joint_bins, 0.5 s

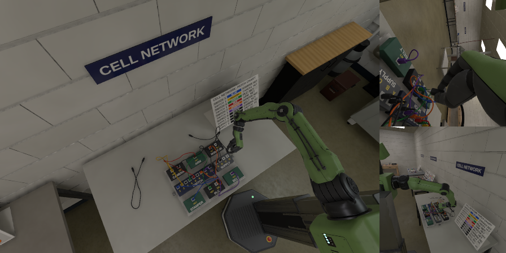R joints -59 80 67 75 -19, 247 -490 1060, 69 25 -68, -20 97 15, 1, tips 16 35 124, 17 56 126, 7 45 63, -10 43 55. Torso joints 927. Base. Camera 586 -241 2116, -13 -40 -91, -97 26 2

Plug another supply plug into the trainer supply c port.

136 95 152 60 117 0 128 128 128 128 128 128 128 128 128 128 128 128 126 128 128 128
